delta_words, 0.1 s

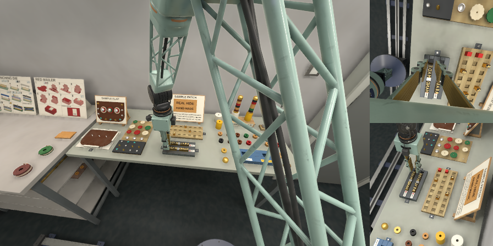R -107 596 505, 0 100 0, 11 0 99, 27. Camera 660, 0 65 76, 100 0 0

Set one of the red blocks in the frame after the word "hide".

R left 6 up 11 away 24 tipaway 0
